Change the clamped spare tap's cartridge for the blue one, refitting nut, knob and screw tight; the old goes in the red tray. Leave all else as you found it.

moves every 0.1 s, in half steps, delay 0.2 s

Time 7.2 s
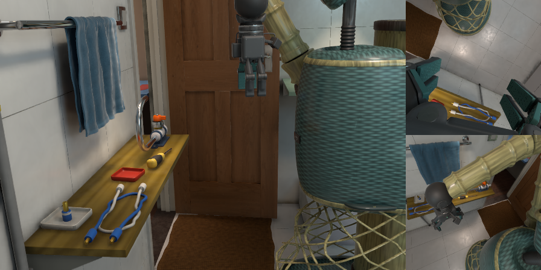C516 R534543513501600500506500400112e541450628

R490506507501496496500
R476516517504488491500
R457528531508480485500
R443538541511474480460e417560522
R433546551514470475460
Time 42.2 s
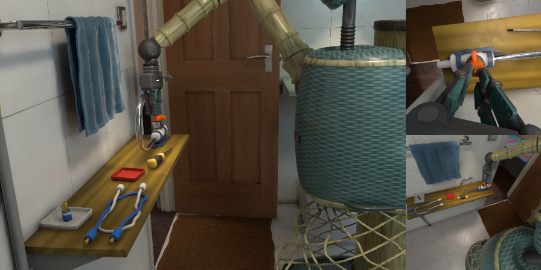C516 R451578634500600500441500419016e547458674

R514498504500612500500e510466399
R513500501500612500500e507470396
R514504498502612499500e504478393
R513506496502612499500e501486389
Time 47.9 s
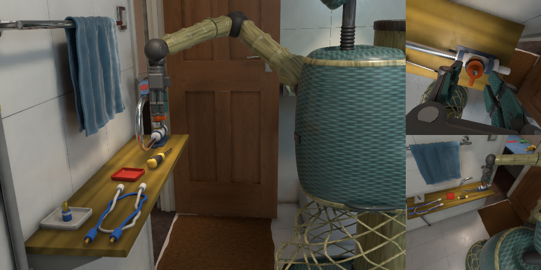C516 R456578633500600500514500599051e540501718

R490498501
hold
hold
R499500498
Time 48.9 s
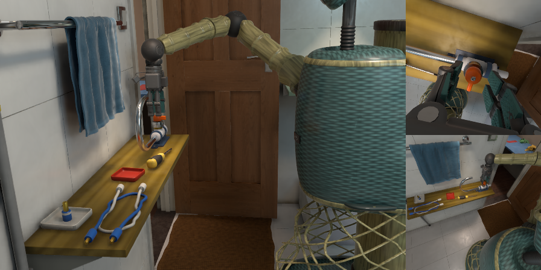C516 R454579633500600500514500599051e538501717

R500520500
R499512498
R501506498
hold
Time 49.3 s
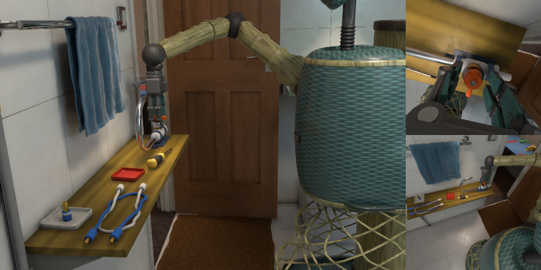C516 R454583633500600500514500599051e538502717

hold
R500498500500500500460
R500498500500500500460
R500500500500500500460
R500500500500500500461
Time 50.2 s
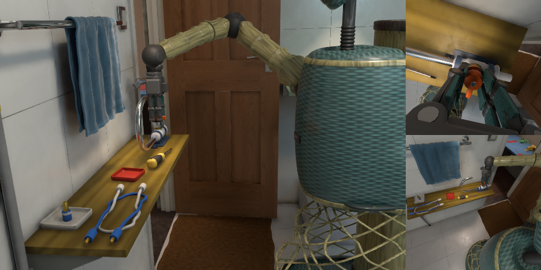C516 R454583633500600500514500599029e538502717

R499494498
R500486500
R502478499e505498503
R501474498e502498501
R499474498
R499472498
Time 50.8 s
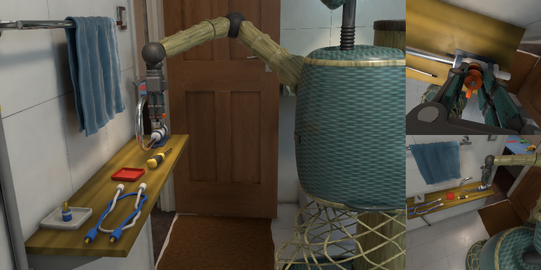C516 R454580633501600500514500599029e538501718

R502476499
R502486499
hold
R499498498
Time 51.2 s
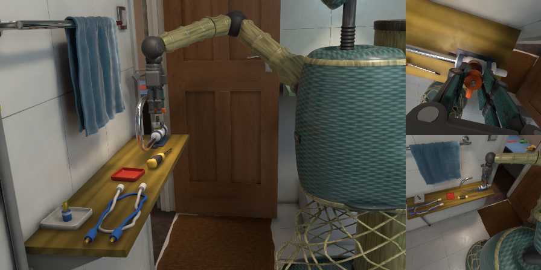C516 R454575633500600500514500599029e539500717

hold
hold
hold
R509496502500516500500
R515494502500536500500
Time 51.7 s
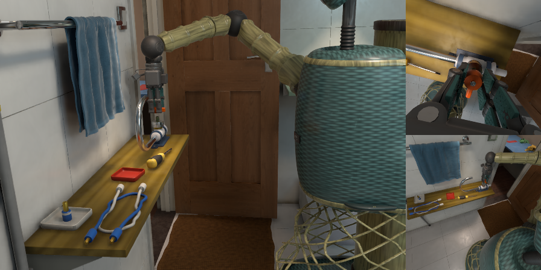C516 R454575633500600500514500599029e539500717

R526490505500562500500e524484505
R535492506500586500500e531478506
R538498508500598500500e535474505
R533502507500600500500e533472499
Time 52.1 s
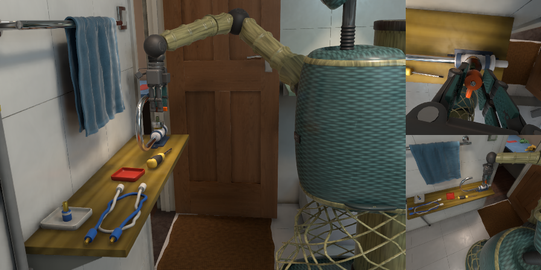C516 R458574633500600500541500591029e542497718

R531510508500600500500e530472497
R529514508500600500500e527472494
R528520509499602498500e522472491
R524528510499604498500e519470488
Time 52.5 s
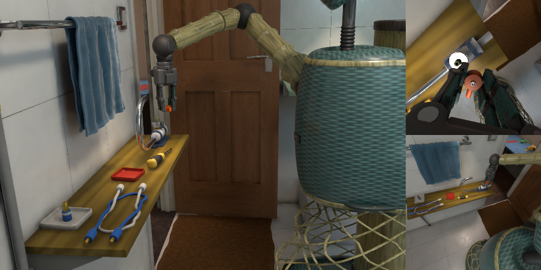C516 R466576636499600500596501529029e551490718

R520536511500604500500e518468482
R520542511500604500500e512466478
R515546510500606500500e506464471
R513552511500606500500e500462465
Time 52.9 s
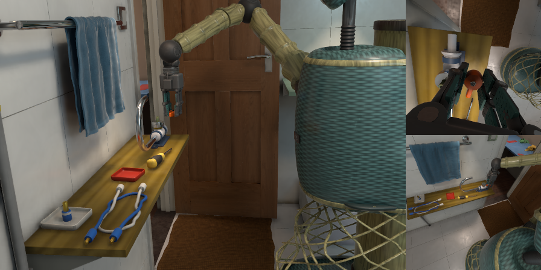C516 R471583638500600500588500452029e555483714

R510560512500604500500e492464459
R507566510500598500500e480466452
R505566509500582500500e472474454
R502556508500556500500
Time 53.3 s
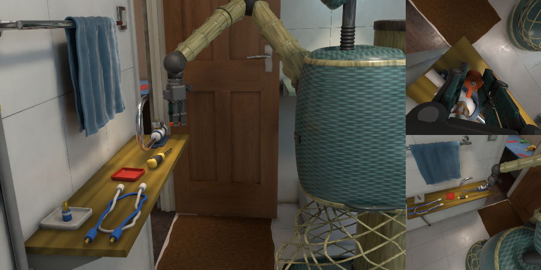C516 R474595641500600500527500404029e553475705

R501540504500530500500
R501524502500512500500
R500512500
hold
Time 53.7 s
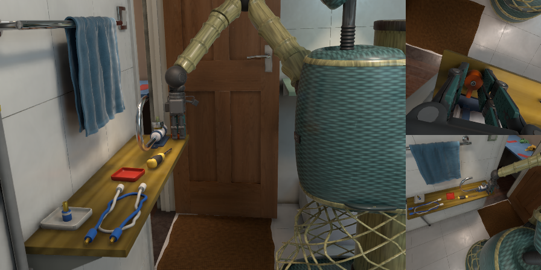C516 R474606642500600500490500400029e549473700

R499512498
hold
hold
R499506498
R499500498500500500522
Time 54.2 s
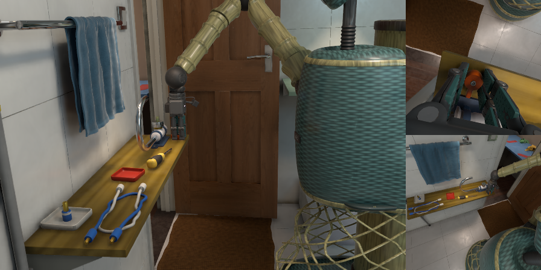C516 R474606642500600500490500401029e548473699

R500500500
hold
hold
R499496498
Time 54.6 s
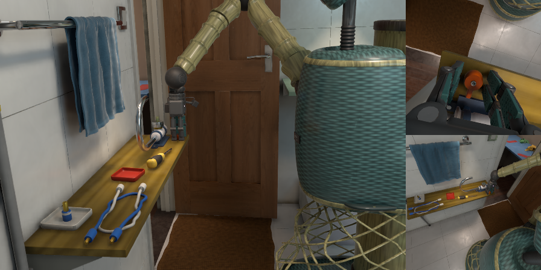C516 R474606642500600500489500401051e549473699

R499488498
R499478498
R501458496e526492509
R498436492e534488509
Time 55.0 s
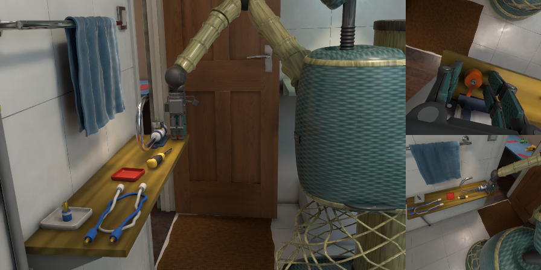C516 R474604642500600500490500401052e550472699

R492420486500502500500e534480501
R488416481500508500506e528476490
R482424480500526500500e519468472
R479440483500548500500e511460453
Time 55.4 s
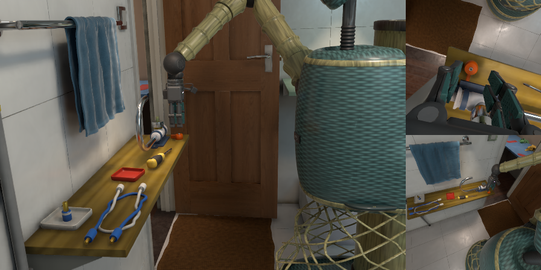C516 R472588639500600500487500401052e557468700

R481462485500574500500e506452434
R482478489500594500500e502448420
R483486492500602500500e501448410
R484490494500604500500e499452404
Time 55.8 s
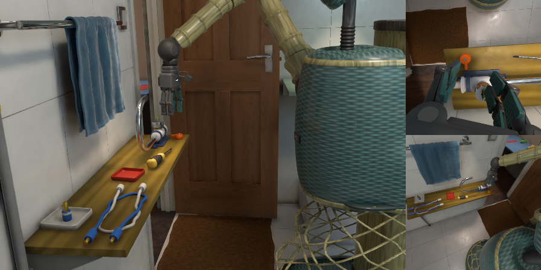C516 R468578636500600500438500421057e559458686

R486492494498604501500e499458402
R484494494498604501500e496462399
R484496494500604500500e490468395
R482500495500604500500e488476393
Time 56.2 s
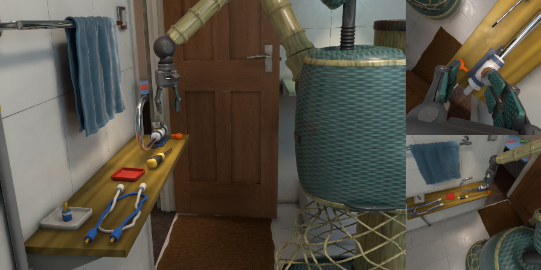C516 R464576635500600500400500490058e558448664

R482502495501604502500e486482394
R482502495500604500500e484490394
R480502495500604500500e480496393
R478506496500604500500e476502395
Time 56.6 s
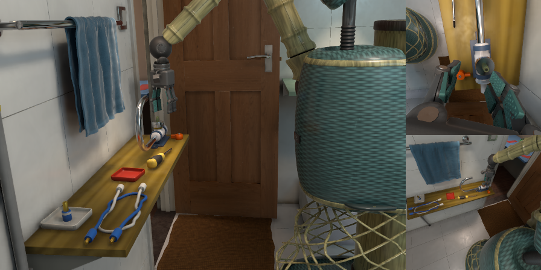C516 R461577633500600500418500557057e556445646

R478508496501598502500e473508400
R480510495501588502500e473514408
R487508498500566500500e478516417
R491506498500542500500e483516426
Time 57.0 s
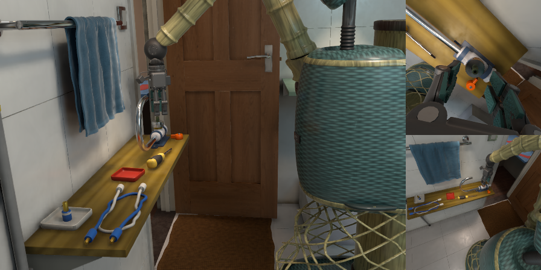C516 R456579632500600500481500598057e551445623

R494502500501520502500e491510455
hold
R501500502500500500500
R502500499
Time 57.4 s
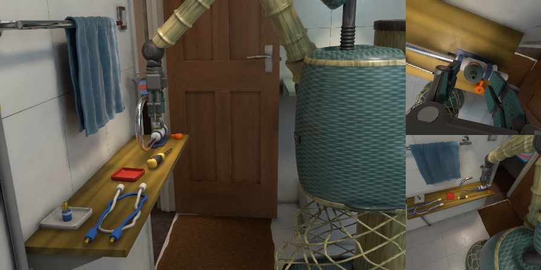C516 R454580632500600500509500600058e547448608

hold
R502510499
R500524500e485512484
R500538500e474520468
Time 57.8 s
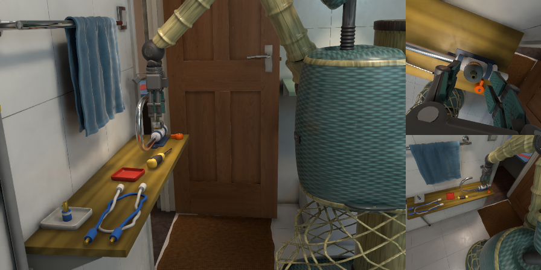C516 R454581632500600500509500600057e546448608

R501544498e471522465
R502536499e475518472
R501520502e486514479
R500508500
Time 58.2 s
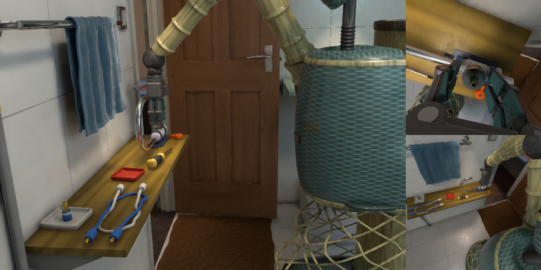C516 R454589632500600500509500600058e541453602

R500502500500500500460
R500500500500500500460
R502500499500500500460
R502498499502500499460
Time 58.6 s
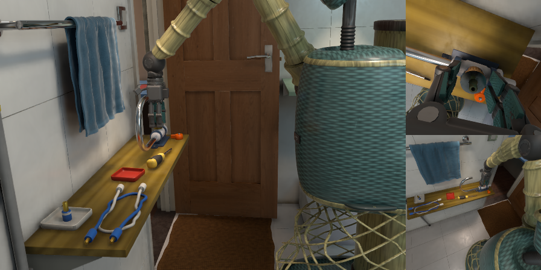C516 R454591632500600500508500600051e540454600

R500498500502496499490
R500498500502476499490
R500498500502450499490
R502500499502420499500e508484571
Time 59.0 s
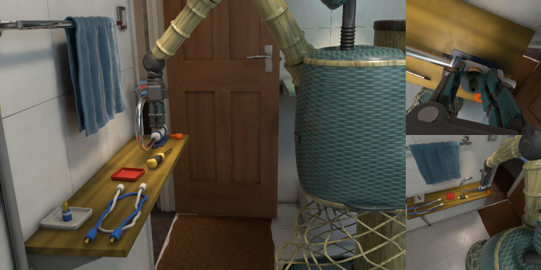C516 R454591632500600500501500600041e540453602

R502500499502398499500
R502500501502388499500
R500500500502386499500e507492604
R500500500502386499500
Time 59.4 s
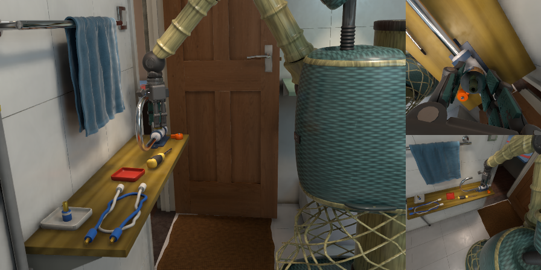C516 R454590632500600500444500583041e541450615

R500500500500386500500
R500500500500386500500e504510609
R500500500500386500500
R500500500500386500500e501524612
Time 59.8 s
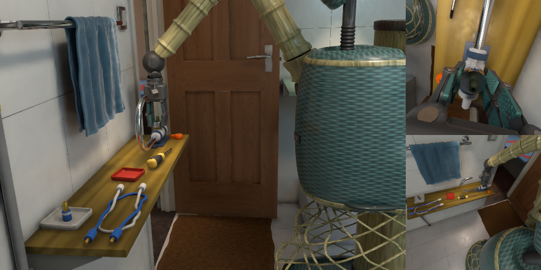C516 R454590632500600501400500499041e543450643

R500502500499386498500
R500502500499386498500
R500502500499388498500e495546604
R500502500499388498500
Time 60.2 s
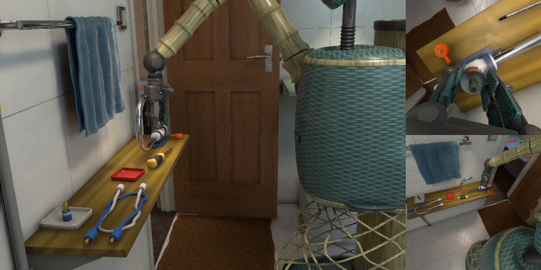C516 R454590632499600501437500422041e543456666

R500502500501386498500e491554592
R499502498501386498500
R499502498501388498500e488558574
R499502498501388498500
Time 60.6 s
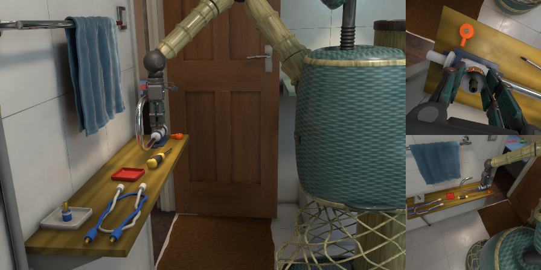C516 R454589633499600500520500402041e542468687

R499502498502386499500e489556562
R499502498502388499500
R499502498502390499500e489552547
R499502498502392499500
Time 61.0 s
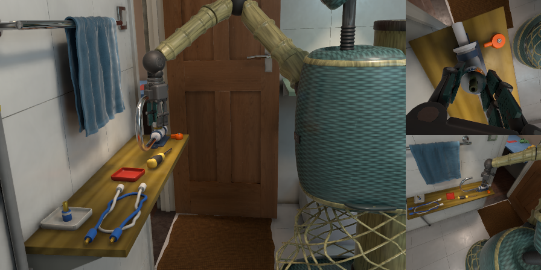C516 R454589633500600500581500442041e541477698

R499502498502392501500e490546536
R499502498502392501500
R499500498501392502500e492542529
R501500498501394502500
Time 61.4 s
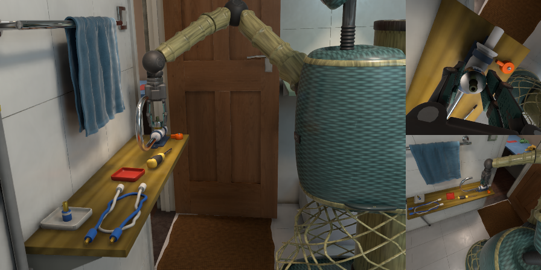C516 R454589633500600500595500531041e538491710

R501500498500396500500e494536523
R501500498500396500500
R501500498501396502500e495534518
R502500499501398502500
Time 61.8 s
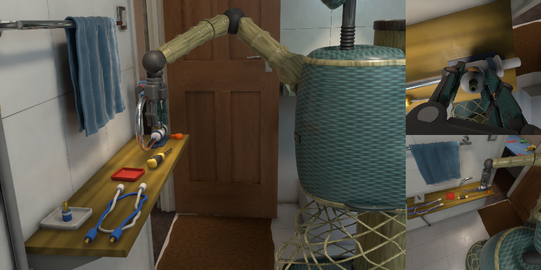C516 R454589633500600500552500586041e537497714

R502500499501398502500e494532516
R502500499500402500500
R500500500500418500500
R500500500501440502500e498518507
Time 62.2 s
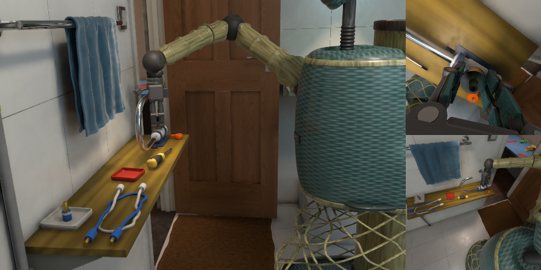C516 R454589633500600500476500597041e536504718

R500500500500468500500
hold
hold
R500500500501502502512
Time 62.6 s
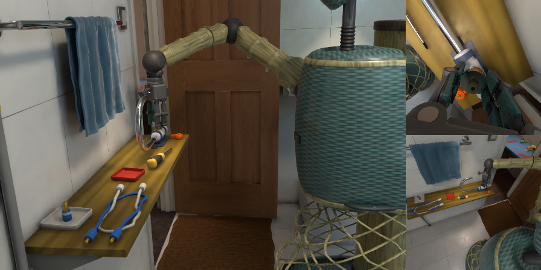C516 R454589633500600500442500582041e536508720

hold
R501500498502500499500
R501498498
hold
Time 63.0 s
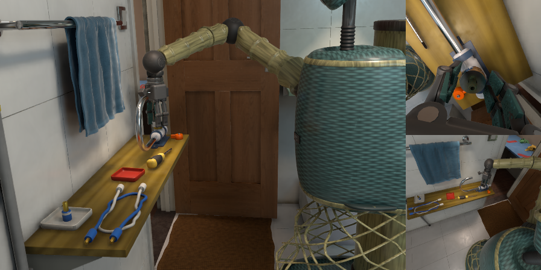C516 R454589633500600500442500582054e536508720

R501500498500514500500
R499500498500536500500
R499498498500564500500e503486495
R502498499498590501500
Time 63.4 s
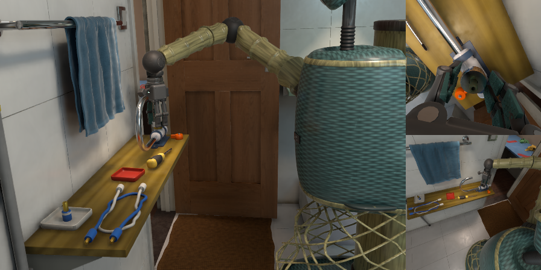C516 R454589633500600500449500586054e536507719

R500500500498602501500
R499498498500604500500e504470484
R501498498500604500500
R502500499500606500500
